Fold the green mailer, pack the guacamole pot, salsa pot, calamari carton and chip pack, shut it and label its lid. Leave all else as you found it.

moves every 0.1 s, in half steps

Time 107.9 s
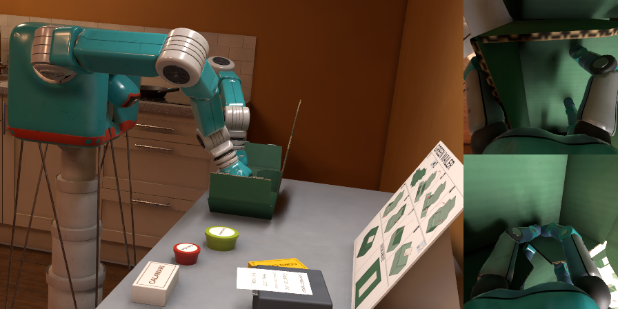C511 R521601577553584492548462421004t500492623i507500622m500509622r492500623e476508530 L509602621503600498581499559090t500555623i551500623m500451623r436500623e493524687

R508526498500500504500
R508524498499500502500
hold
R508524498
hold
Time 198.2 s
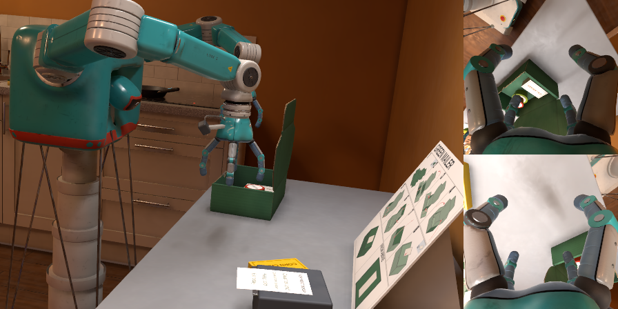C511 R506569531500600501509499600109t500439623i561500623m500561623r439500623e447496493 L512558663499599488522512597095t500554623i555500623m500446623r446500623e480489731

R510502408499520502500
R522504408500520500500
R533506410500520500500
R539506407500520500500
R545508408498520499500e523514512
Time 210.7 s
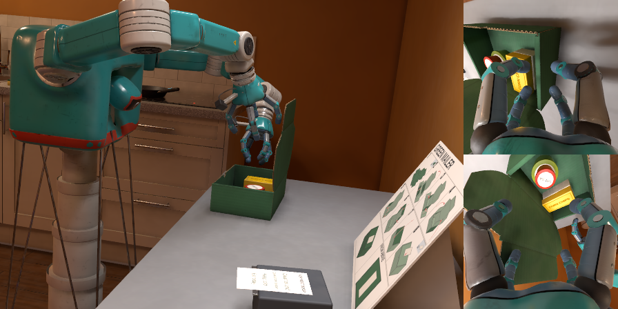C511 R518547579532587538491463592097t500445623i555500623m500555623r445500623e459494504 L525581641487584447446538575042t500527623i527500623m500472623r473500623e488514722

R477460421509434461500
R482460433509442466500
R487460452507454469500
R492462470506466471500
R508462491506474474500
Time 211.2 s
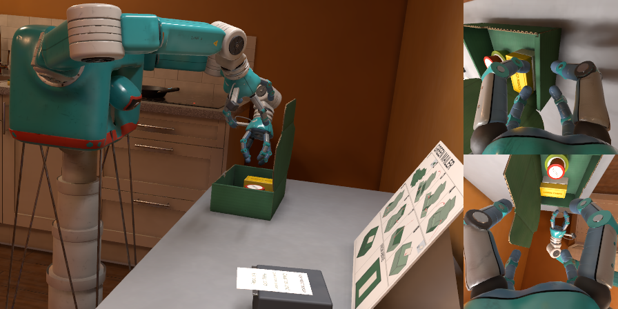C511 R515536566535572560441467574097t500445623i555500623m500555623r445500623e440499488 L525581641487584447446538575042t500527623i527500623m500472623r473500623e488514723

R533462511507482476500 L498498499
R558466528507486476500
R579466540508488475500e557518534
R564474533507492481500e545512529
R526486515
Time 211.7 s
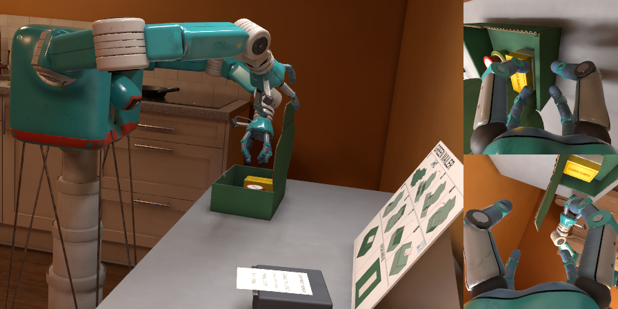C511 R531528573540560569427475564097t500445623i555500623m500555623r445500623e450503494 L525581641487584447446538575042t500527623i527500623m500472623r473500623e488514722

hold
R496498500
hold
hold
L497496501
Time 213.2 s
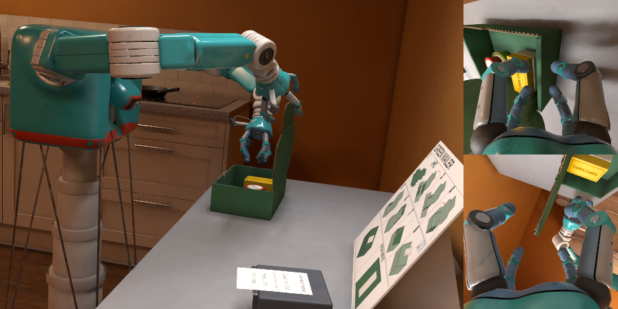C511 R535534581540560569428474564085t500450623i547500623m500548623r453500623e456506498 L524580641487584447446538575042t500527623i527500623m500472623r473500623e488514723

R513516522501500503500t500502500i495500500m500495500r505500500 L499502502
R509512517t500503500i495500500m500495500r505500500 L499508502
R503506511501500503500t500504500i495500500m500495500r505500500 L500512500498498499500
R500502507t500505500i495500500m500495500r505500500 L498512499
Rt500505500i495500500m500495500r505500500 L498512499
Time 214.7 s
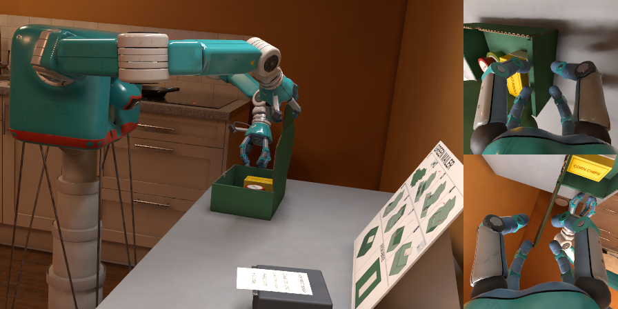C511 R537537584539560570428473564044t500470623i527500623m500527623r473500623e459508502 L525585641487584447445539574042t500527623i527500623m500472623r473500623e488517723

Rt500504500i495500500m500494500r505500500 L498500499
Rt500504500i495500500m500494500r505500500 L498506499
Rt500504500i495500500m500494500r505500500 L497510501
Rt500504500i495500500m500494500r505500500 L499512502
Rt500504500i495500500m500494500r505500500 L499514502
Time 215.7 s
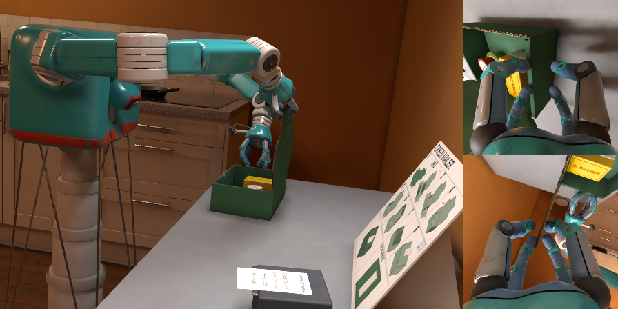C511 R537537584539560570428473564016t500482624i515500624m500511624r485500624e459508502 L525586641488583445446540574042t500528623i528500623m500472623r473500623e488519723

Rt500506499i493500499m500493499r507500499
Rt500506499i492500499m500494499r508500499 L496518502m500501501
Rt500505500m500495500 L496520502i499500501
Rt500505500i491500498m500500499r509500498
Rt500505500i490500498m500500499r511500498
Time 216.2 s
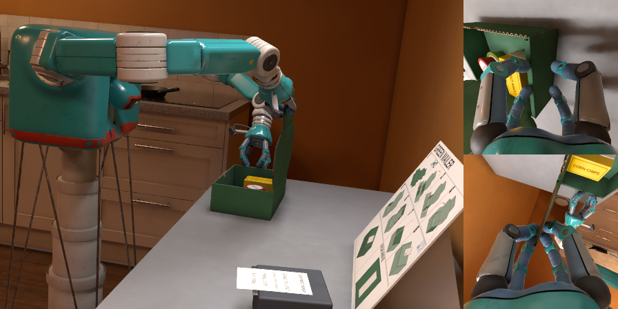C511 R537537584539560570428473564005t500490623i513500626m500508624r486500626e459508502 L525586641488583445446541573042t500528623i528500623m500472623r473500623e488519723

Rt500505500
R501500503498500499500t500502499i490500495m500494498r511500495 Li498500501
R500502504499500497500t500508494i480500488m500485492r520500488 Li498500502m500501502
R500502504499500497500t500514490i472500480m500477485r528500480
Rt500516489i470500478m500476483r530500478
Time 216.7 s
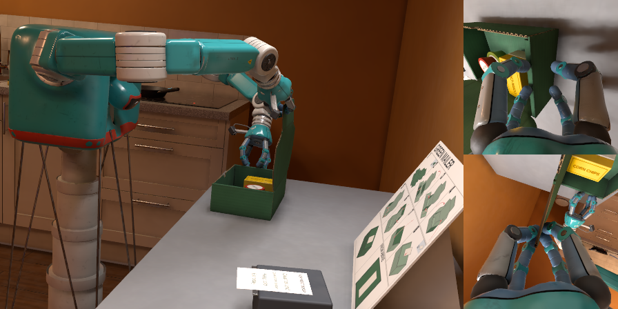C511 R536537585540560569428474564000t500492622i510500625m500506623r489500625e459508501 L525586641488583445445541573042t500528623i528500624m500472624r473500623e488519723

R502500501499500497500t500515490i471500479r529500479 Lm500501501
Ri472500480r528500480
hold
Lm500501500
R502500501499500497500 Li498500500
R496502502495502485500e491488492
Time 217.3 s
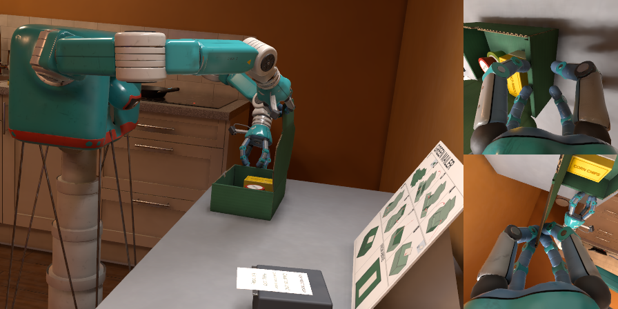C511 R536537585541559569428476565000t500492622i510500625m500506623r489500625e459508501 L525586641488583445445541573042t500528623i528500624m500472623r473500623e488519723

R490506506491502469500
R484510507489500461500 L496520502
R480514507488500458500
R479520508489500456500 Li497500500
R479524508490498459500i473499481m500476482r528499480e485550482 Le500506496
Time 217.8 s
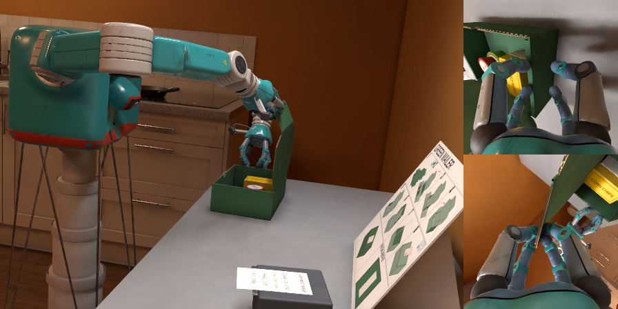C511 R531539586562546564425510565000t500492622i509500625m500505623r489500625e453506496 L525586641488583445445541573042t500528623i528500623m500472623r473500623e488519723

R481526508489498461500e488588486
R484534507485502454500t500514491i474499482r527499481e483622490
R488540504484502444500e474638496
R493542503486502438500i477499484r527499482 Lm500502500
R496548502485502435500i477499485r526499482
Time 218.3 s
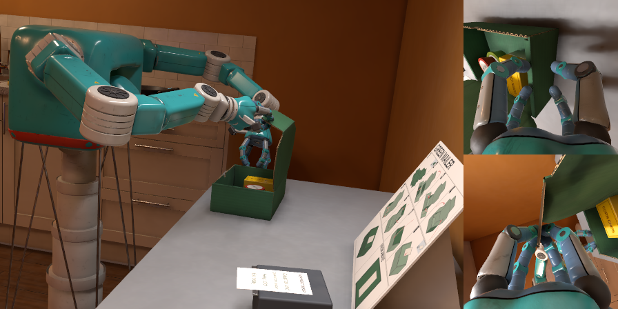C511 R526546587578517560442554561000t500492622i507500624m500505623r490500625e447535494 L525586641488583445445541573042t500528623i528500623m500472623r473500623e488519723

R499548502483502434500i478499485r526499482
R503546502483502434500i475500482r526499483
R510544499484502432500r525498483
R515544498483500431500m500476481r525498483 L496522502
R522544494482502433500r525498483e434638654
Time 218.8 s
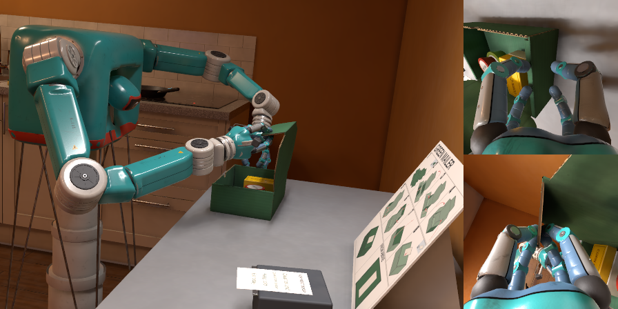C511 R528555587575475561489586549000t500491622i507500624m500505623r490500624e430576511 L525586641488583445445541573042t500528623i528500623m500472623r473500623e488519723

R526544492483502439500r525498483e464596658 Lm500502500
R526536492487502448500r525498484e497550626 Li496500500
R526530492490502459500m500475481r525498484
R517520494495502476500r525498484
Rr524497484
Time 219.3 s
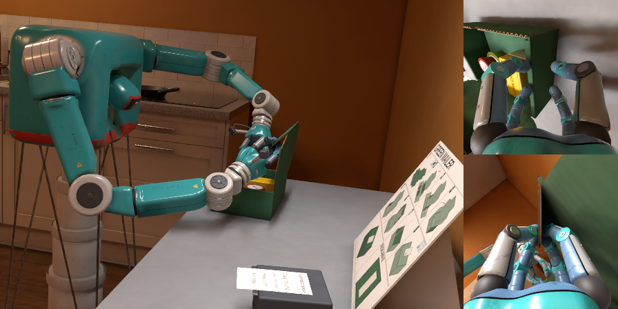C511 R533559586561453563525588541001t500491622i507500624m500505623r491500625e429589540 L525586641488583445445541573042t500528623i528500623m500472623r473500623e488519723

R496502500502500515500r524497484
R485494502508500537500r524497484
R478484506513500552500r524497484
R478478506515500560500m501475480r524497484 Lm500503500
R486486503513500545500m501475480r524497484
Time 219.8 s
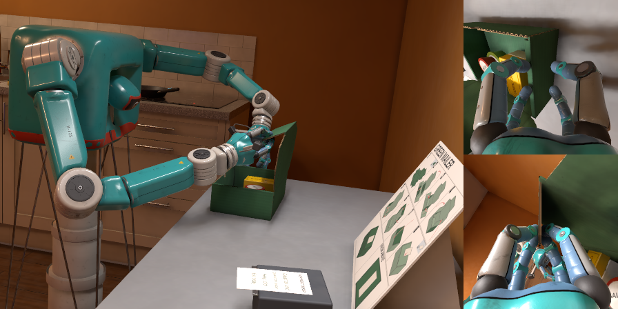C511 R528555587575474561491587549001t500491622i507500624m500505623r491500624e426583520 L525586641488583445445541573042t500528623i528500623m500472623r473500623e488519723

R496498500507502520500m501475480r524496485
Rm501475480r524496485
Rm501474480r523496485
Rt500514492i478500484m501476482r521498487 Lt500502500i498500500m500501500r497500500
R503500499504500512500t500506497i489500494m501489493r510498495 Lt500508500i505500501m500494500r492500500
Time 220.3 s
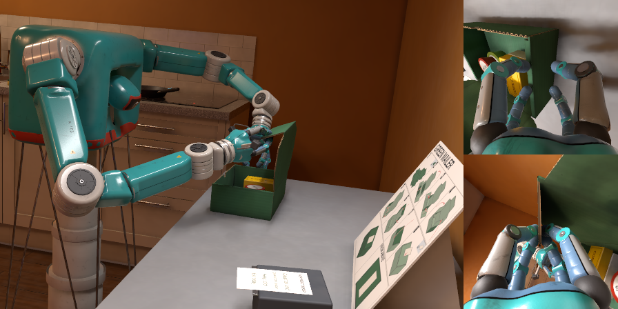C511 R527555587577477560487585551001t500491623i507500624m500505623r491500625e428579515 L525586641488583445445541573043t500528623i528500623m500472623r472500623e488519723

R502492501508500526500t500499500i501500500m500501500r499500500 Li506500501m500492500r492500500
R499490502508500530500t500498500i502500500m500502500r498500500 Li507500501m500491500
R495490501508500530500t500497500i503500500m500503500r497500500 L495518501i507500502m500492501
R488488497507500527500t500497499i503500499m500504499r497500499 Li507500502m500494500
R479488488506500522500t500490500i510500500m500512500r490500499 Li507500502m500499500
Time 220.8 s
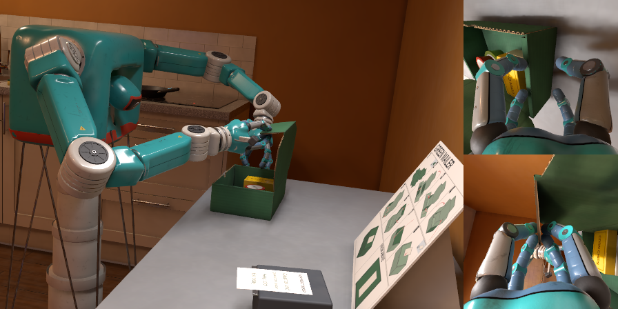C511 R526553587581493559466576556010t500486623i510500624m500510623r487500625e435563501 L526587641487583445445540573060t500535623i533500622m500462623r464500623e488520722

R465490477503500518500t500480499i518500499m500521499r482500498 Lm500501500
R451490469503500514500t500471499i524500500m500526501r478500499 Li507500503m500502500
R440492460502500508500t500479499m500519500r480500498 Li508500503m500502500
R434492454501500505500t500493500r489500499
R451492457504500512500t500503501m500504500r496500500 L490500506i508500503
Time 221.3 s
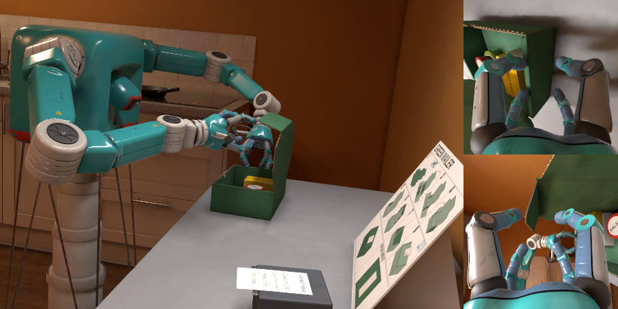C511 R511551576581501558458570558061t500460622i534500624m500535623r463500623e424554489 L525587641487583446445539573058t500535623i535500622m500464623r464500623e488520722

R478490463508504519500 L495478513i509500503
R493486468515512530500 L503456518i502500501
R496482472523518544500r501500500 L505446519i496500499e496464514
R499482471529522557500 L507444520500504496500
R501482470533528566500 L511442521498510492500i496500499
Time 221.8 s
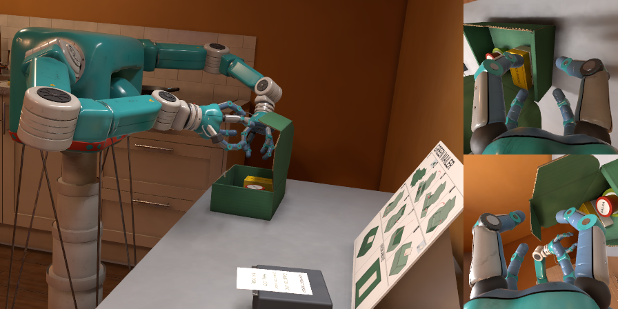C511 R510548567584524548447536576058t500464623i536500624m500535623r464500623e423537482 L526575646488584447448540575058t500535623i538500624m500464623r464500623e487513727

R504478474536532573500e528422496 L520436521494518483500
R505480475540534577500 L526432523490528473500
R510482476542534578500 L533430519485540463500
R513484478539532575500 L537434520483548455500
R513484482534528564500 L539438516483552450500
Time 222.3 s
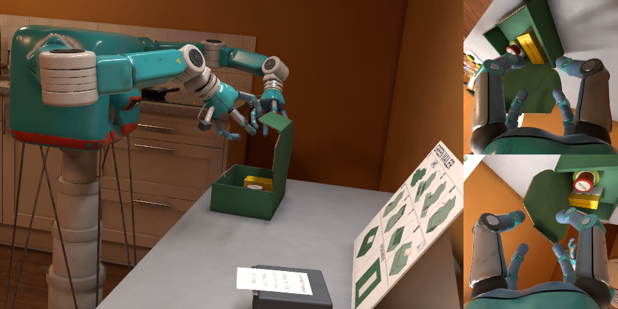C511 R513545560566564539471473592058t500464623i536500624m500535623r464500623e431519482 L535557652496580440493560580058t500535623i537500624m500464623r464500623e484509731

R514486485530524555500 L540442515482554448500
R514488488524516542500 L539452509485554447500
R518492490516510528500 L536466505489552449500e506506490
R524506491506494510500 L530482497492546451500
R533524492498474496500 L525498489494540452500
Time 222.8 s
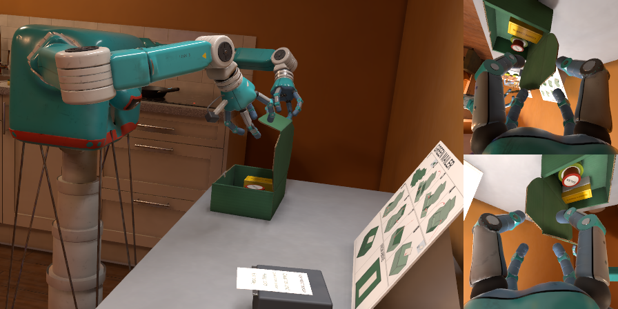C511 R518545557549574546486454588058t500464623i536500624m500535623r464500623e438517485 L546548653502573432557555561058t500535623i537500624m500464623r464500623e484511730

R543542491489456484500 L520518482497536454500
R550554490485438475500 L516532473500532453500
R538544495487450478500 L510526476500522465500
R515520498493476489500 L502510489500510484500
hold
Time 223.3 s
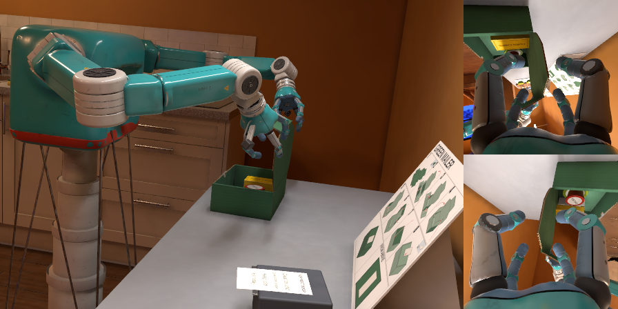C511 R527555555540572556449466579058t500464623i536500624m500535623r464500623e443526489 L549553648510572431582534547058t500535623i537500624m500464623r464500623e486518728

hold
Rt500501500i498500500m500499500 L498498499i498500499r501500500
R498500503501502498500t500505500i494500500m500495500r505500500 L499502495501500498500t500496500i494500499m500505500r505500500
R498506511500502496500 L496506488499500497500i495500500
R506518517499500497500t500505500i494500500m500495500r505500500 L497516477t500496500i495500500m500505500r505500500
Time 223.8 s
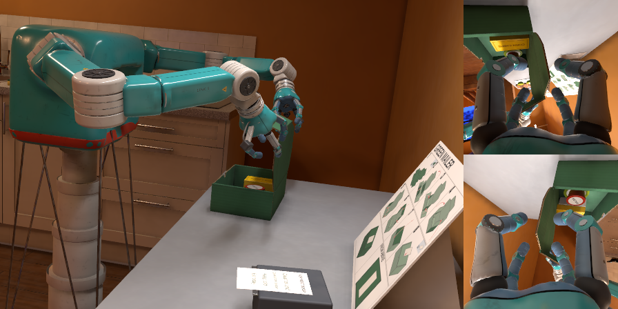C511 R527556557542572556449467580050t500468623i531500624m500532623r468500623e443527489 L549555646511571431582533547051t500532623i532500623m500468623r468500623e486518728

R513528524500498500500t500505500i494500500m500495500r505500500 L501526470500502500500t500496500i496500500m500505500r505500500
R519528523502498501500t500505500i494500500m500495500r505500500 L504530470502502501500t500496500i495500500m500505500r505500500
R514524520501498503500t500505500i494500500m500495500r505500500 L503524476502502501500t500496500i495500500m500505500r505500500
R509516517t500505500i494500500m500495500r505500500 L500516481t500496500i495500500m500505500r505500500e511504478
R506510513500498500500t500505500i494500500m500495500r505500500 L499512486499502502500t500496500i495500500m500505500r505500500
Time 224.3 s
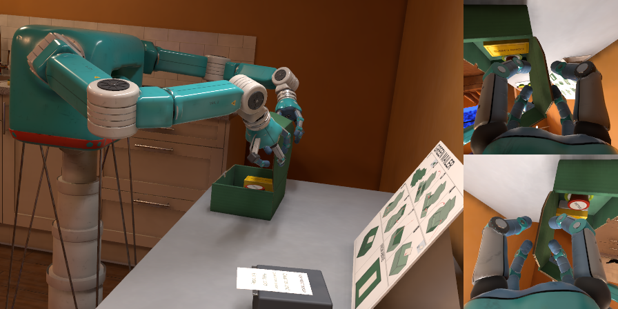C511 R531563563539572557448466578036t500476623i523500624m500525623r474500623e448532494 L550562640508572431583534545039t500526623i526500623m500474623r475500623e488521721

R505508508t500505500i494500500m500495500r505500500 L501506491t500496500i495500500m500505500r505500500
R504504505t500505500i494500499m500495500r505500500 L500504493t500496500i495500500m500505500r505500500
R501500503502500501500t500505500i494500499m500495500r505500500 L498500496502500501500t500496500i495500500m500505500r505500500
Rt500505500i494500500m500495500r505500500 Lt500496500i495500500m500505500r505500500
R497498501499500502500t500505500i495500500m500495500r505500500 Lt500496500i495500500m500505500r505500500
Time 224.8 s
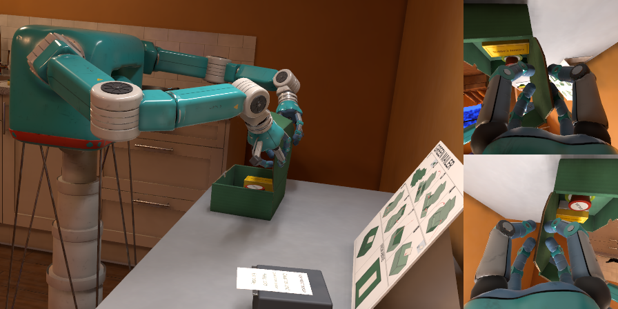C511 R532565563539572558448465578022t500483623i515500623m500518623r481500623e449533495 L550563638507572431582535545026t500520623i519500623m500481623r481500623e489522719

Rt500505500i495500500m500495500r505500500 Lt500496500i495500500m500505500r505500500
Rt500505500i494500500m500495500r505500500 Lt500496501i495500500m500505500r505500500
R498496499t500505500i494500500m500495500r505500500 L497496501499500502500t500496501i495500500m500505500r506500500
R498496499502502501500t500505500i499500500m500495500r505500500 Lt500496500i495500500m500505500r501500499
R497496501t500505500i501500499m500494500r505500500 L497498501502498501500t500494500i495500500m500505500r500500499
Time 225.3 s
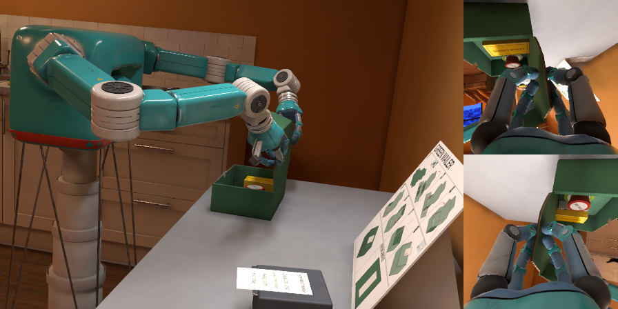C511 R532565564538572558449464578009t500490624i511500624m500512624r487500623e450533495 L550563638507572431582536545013t500515623i513500623m500487623r486500624e489522719

Rt500500499m500494500r506500500 Lt500494500i495500500m500506500
Rm500499499r506500500 L497496501500500500500t500496500i494500500m500506500
Rt500499499r506500500 Lt500501499i494500499m500506499
Rt500506498i494500498m500493497r505500497 Li494500499m500506499
Rt500511495i487500493m500484492r512500491 L498498499t500494497i494500496m500506496r505500498
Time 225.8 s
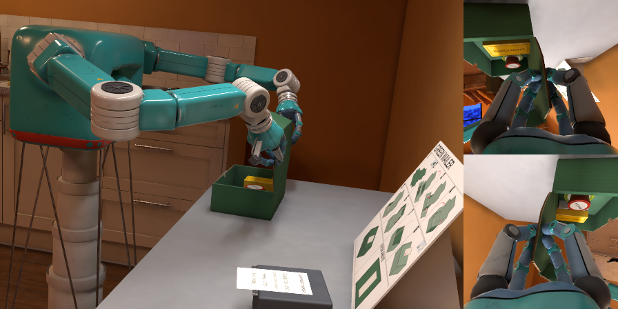C511 R532565564538572558449464578007t500491623i511500623m500511624r492500624e449533495 L550563638507573431582535546007t500513623i508500624m500493624r485500623e489522719

R495498501502508504500t500515492i481500488m500478487r519500486 L496498500500490504500t500487495i487500492m500513492r513500494
R484498507505530515500t500514492i481500488m500477485 L484498500501468514500t500483492i481500486m500519486r519500489
R477498512510546522500i482500489m500478486 L472496500502452524500i481500487m500520487
R476498516515554521500 L469496498499444525500m500520486r515500491e487464534
R477498519516556516500i484500490 L471496494494444522500m500519487r513500493e490460529
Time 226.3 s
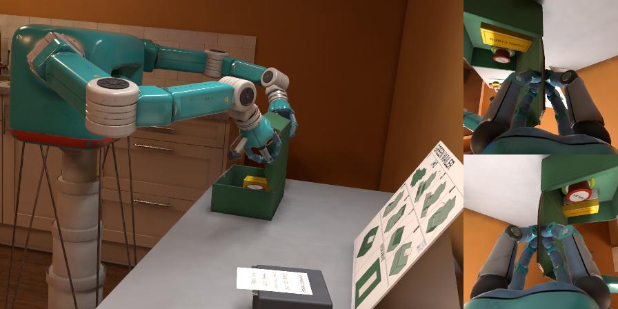C511 R528565566546574549485452587004t500492623i508500622m500509623r493500622e448531493 L545563638519574436553547571003t500510623i506500623m500493623r490500621e487517725

R479498523519554511500 L471498490488446516500r512500493e490452520
R480500525519552507500 L473498486485446514500e493450512
R484502527520548502500 L474500485484450511500e496460502
R484504527521544501500 L475504483485456510500e499500506
R488506528520544498500i485500491m499479486r516500490e502524508 L476504481484456507500e498538508
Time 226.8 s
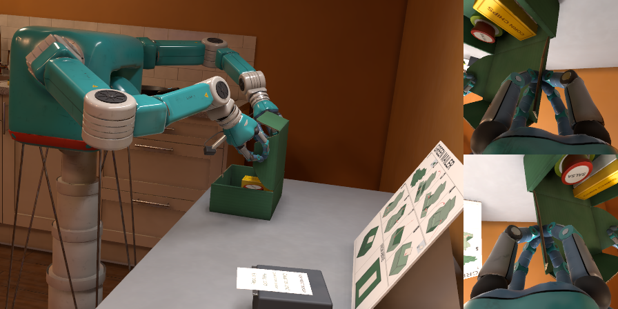C511 R523565571563569536526438574003t500493622i508500622m500509623r493500622e447537494 L539564635540569440511562578002t500509623i506500623m500493623r490500621e485508729

R493506531519546492500e508554530 L480506479480454502500m501520487r511500494e499564506
R490510532521548489500 L478508475476452497500m501520486
R489512531520542482500i484500490m499478485 L479510476475456492500i481499487m501521486r511499494
R491514527514532476500m499477484 L483510478474464485500i480499486m501521485r511499494
R488516523512524472500i483501489m499477484 L480514483476474478500i480499486m502522485r511499494
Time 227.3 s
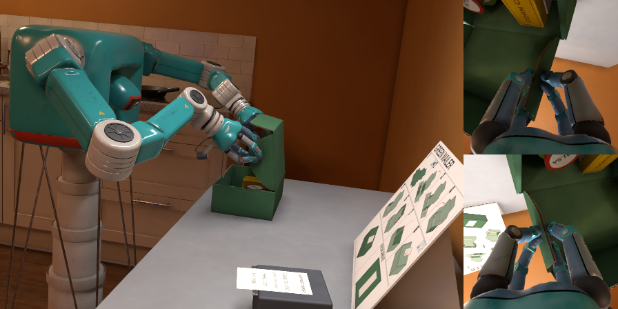C511 R521567577584552516538423551004t500493622i509500623m500510624r492500622e447554503 L534566631567552448489577563004t500509623i508500623m500492624r490500621e484528730

R485520521508518467500m498476484 L478516487478482475500i479499485m502522484r511499494
R480522518504510465500m498476484r515501491 L477520491477490472500t501488493i479499485m502523484r510499494
R479524515502504466500i482501488m498476483r515501491 L478522494477496468500i479499485m502523484r510498495
R478528513496498463500i482501488m498476483r515501491e451544508 L478524498483500466500i479498485m502523484r509498495
R479528511491494464500i482501488m498475483r515501491 L477526500487506467500t501487494i479498485m502523484r509498496
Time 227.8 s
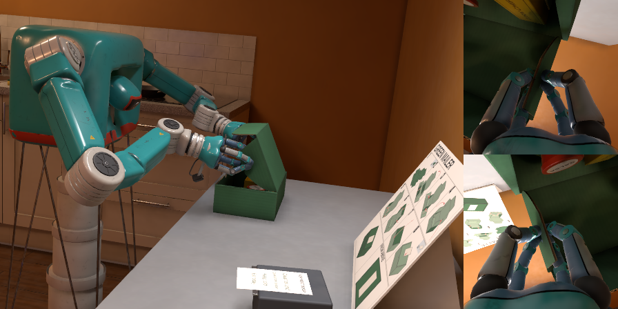C511 R516573579597522507516415551005t500493622i510500623m500510624r492500623e437569509 L528571631583523450509584554005t500510622i508500623m500491624r491500621e475552729

R481524508486492473500i482501488m498475483r515501491 L481524500495506469500t501487494i479498485m503523484r509498496
R485520505481496482500i482501488m498475483r515501491 L485518502504504474500t501488494i479498485m503524484r509498496
R487516502475502487500t499512493i482501488m498475483r515502492 L490514506513498478500t501488493i478498484m503524483r509498495e487518499
R489512498471508494500t499512493i482502488m498476483r515502492 L494512510520494482500t501488493i478498484m503523483r509498495e497508493
R494508499479506497500t499512493i483502489m498476483r514502492 L496508507514494488500t501488494i479498485m503523483r509497495e499506495
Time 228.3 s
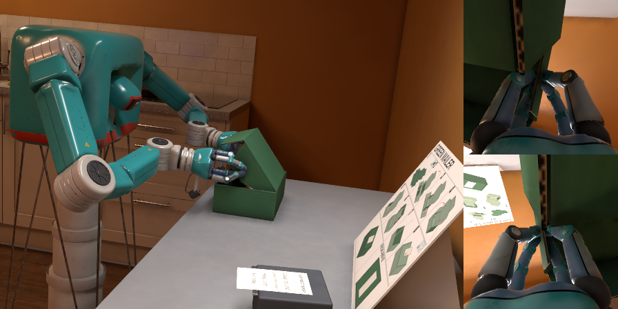C511 R512577579599511501507426567003t500493622i508500622m500509624r492500623e432574510 L526575634588510453525573563003t500509623i507500623m500493623r490500621e469560730

R497504501t499512493i484502489m498477483r514502491 Lt501488494i479498486m503523484r509497496e499504497
Rt499512493i484502490m498477483r514502492 Lt501489494i479498485m503523483r509497495
Rt499512493i484502490m498477483r514502492 Lt501489494i479498485m503523483r509497496
Rt499510494i486502491m498480486r512502493 Lt501489494i479497485m503523483r509497496
R499500502497500501500t500504498i494501497m499491495r505501498 Lt501489494i479497485m503523483r509497496
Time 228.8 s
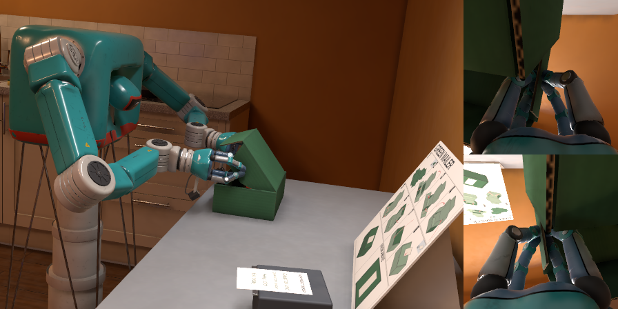C511 R512577579599510501507428569003t500493622i508500622m500509623r492500623e432574511 L525575634588510454525572564002t500509623i507500623m500493623r490500621e469561729

R499498502t500499500i501500500m500501500r499500500 Lt501489494i479497485m503523483r508497496
Rt500498500i502500500m500502500r498500500 Lt501489494i479497485m503523483r508497496
Rt500497500i503500500m500503500r497500500 Lt501489494i479497485m503523483r508497496
R490500501t500496500i504500500m500503500r496500500 Lt501489494i479497485m504523483r508497497
R479504504t500488500i512500500m500512499r488500500 Lt501489494i479497484m504523482r507497496
R460504509t500486500i512500500r488500500 Lt501490494i479497484m504523482r507497496
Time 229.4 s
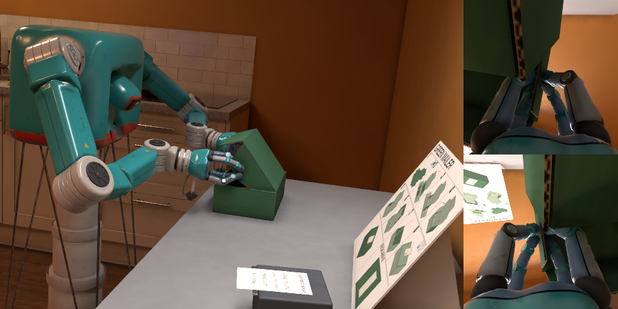C511 R510578579599510501507428569014t500487623i514500622m500514624r487500623e431575511 L525575634588510454525572564002t500509623i507500623m500493623r490500621e469561729

R443502513t500491500i508500500m500508499r491500500 Lt501490494i479497484m504523482r507497496
R439500512i503500501m500504500e471514501 Lt501490494i479497484m504523482r507497497
R446498505t500501501e474508496 Lt501490494i479497484m504523482r507496497
R454496475e465492470 Lt501490495i479497485m504523483r507496498
R459492440e454470440 Lt501490495i479497485m504524483r506496498
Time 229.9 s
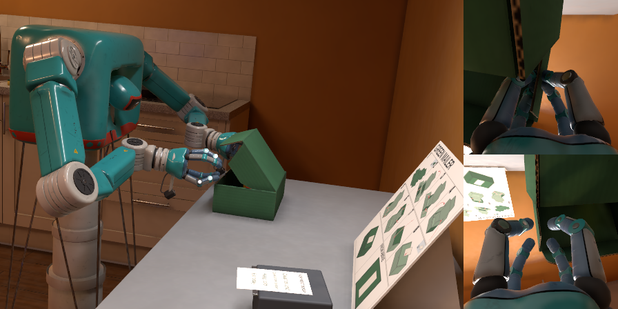C511 R495578579599510500507428569030t500478623i522500623m500522623r478500623e422577509 L526575634588510454525572564002t500509623i507500623m500493623r490500621e469561729

R472492449 Lt501490495i479497484m504524482r506496497
R490494478 Lt501490495i479497484m504524482r506496497
Lt501490495i479497484m504524482r506496497
Lt501490495i479497484m504524482r506496497
Lt501490495i479496484m504524482r506496497
Lt501490495i479496484m504524482r506496497
R500500500 Lt501490495i479496484m504524482r506496497
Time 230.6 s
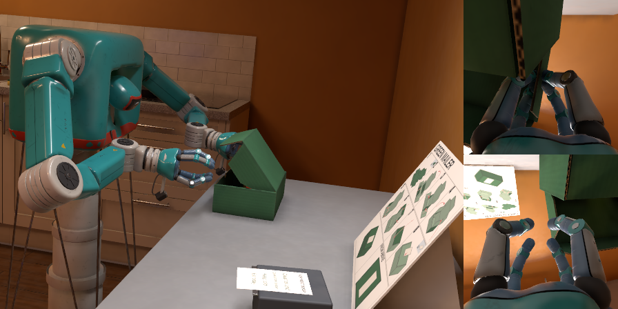C511 R492577572599510500507428569030t500479623i521500623m500522623r478500623e418573502 L525575634588510454525572564002t500509623i507500623m500493623r490500621e469561729

R502500501 Lt501490495i478496484m504524482r506496497
Lt501490495i478496484m504524482r506496497
Lt501490495i478496484m504524482r506496498
Lt501491495i478496484m504524482r506496498
Lt502491495i478496484m504524482r506496498
R504496477500498500500t500493500i507500500m500506500r494500500 Lt502491495i478496484m504524482r506496497
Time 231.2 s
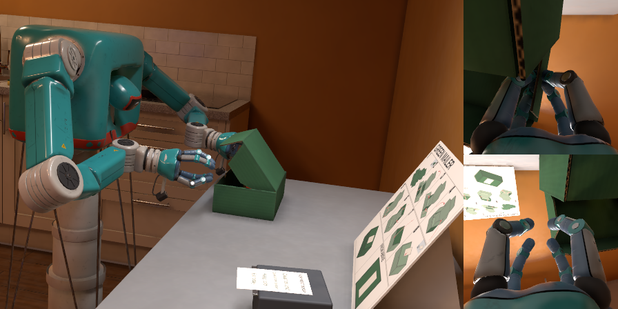C511 R493577572599510501507428569030t500479624i522500623m500522623r478500623e418573502 L525575634588510454525572564002t500509623i507500623m500493623r490500621e469561729

R517492421500492500500t500485500i515500500m500515500r485500500 Lt502491495i478496484m504524482r506496497
R534488392502490504500t500481499i520500500m500519500r481500500e477390405 Lt502491495i478496484m504524482r506496497
R557484420502494515500e516402438 Lt502491495i478496483m504524482r506496497
R578480456502500527500t500492500i509500500e551424470 Lt502491495i478496483m504524482r506496497
R581478469504502540500t500497500r496500500 Lt502491495i478495483m504524482r506496497
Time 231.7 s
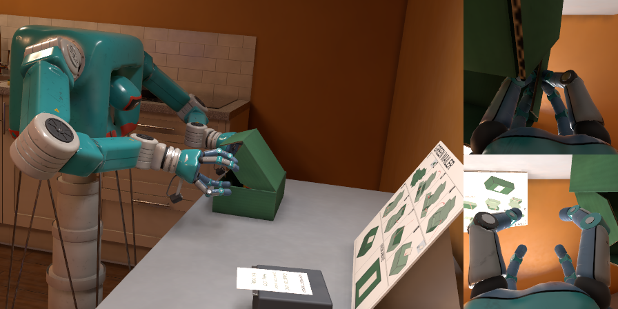C511 R508575552597525505515428568069t500459623i541500623m500541623r460500623e420551486 L526575634588510454525572564002t500509623i507500623m500493623r490500621e469561729

R566474479505502550500e572412489 Lt502491496i478495484m504524482r506496498
R539464493506500552500e568396492 Lt502491496i478495484m504524482r506496498
R516454505508500553500 Lt502491496i478495484m504524482r506496498
R506444513509502555500 Lt502491495i478495483m504524482r506496497
R505436519512500554500 Lt502491495i478495483m504524482r506496497
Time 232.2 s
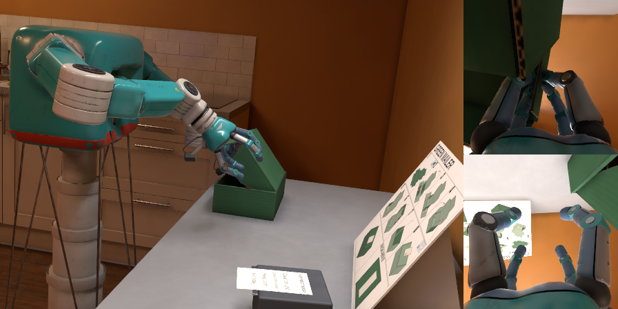C511 R515564552574567508548440563070t500458623i541500623m500541623r459500623e437525485 L525575634588510454525572564002t500509623i507500623m500493623r490500621e469561729

R505430524512500554500 Lt502491495i478495483m504524482r506496497
R507426532514500559500e559430533 Lt502491495i478495483m504524482r506496497
R509420543516500568500 Lt502491495i478495483m504524482r506496497
R511428556517500569500 Lt502491495i478495483m504524482r506496497
R511458567520500561500 Lt502491495i478495483m504524482r506496497
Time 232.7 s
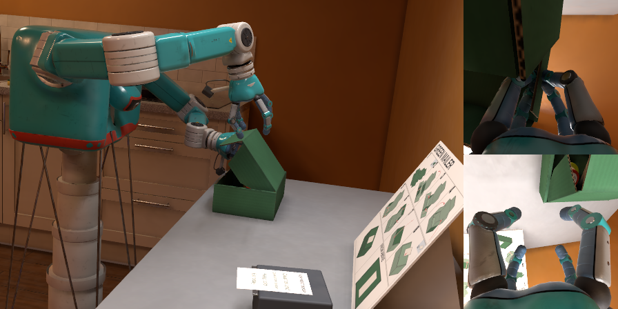C511 R517545563524595520576469557070t500458623i541500623m500541623r459500623e455509497 L526575634588510454525572564002t500509623i507500623m500493623r490500621e469561729

R511484583518500552500 Lt502491496i478495484m504524482r506496498
R509498606516502547500 Lt502491496i478495484m504524482r506496498
R508504623516504544500 Lt502491495i478495483m504524482r506496497
R507508628513504540500 Lt502491495i478495483m504524482r506496497
R505510617512504535500e546508607 Lt502491495i478495483m504524482r506496497
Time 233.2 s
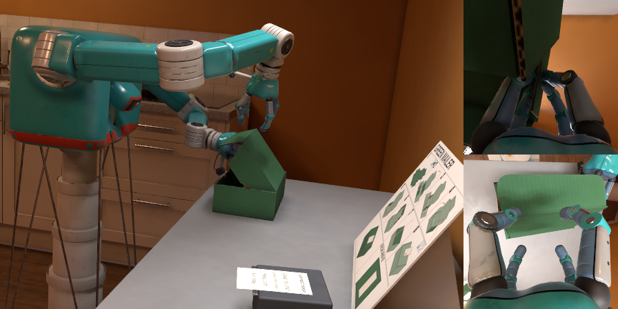C511 R519546595483593533585497553070t500458623i541500623m500541623r459500623e475511525 L526576634588510454525572564002t500509623i507500623m500493623r490500621e469561729

R502512594509504524500 Lt502491495i478495483m504524482r506496497
R502518564506502513500 Lt502491496i478495484m504524482r506496498
R500532528 Lt502491496i478495484m504524482r506496498
R500540507 Lt502491495i478495483m504524482r506496497
R500540500500500496500 Lt502491495i478495483m504524482r506496497
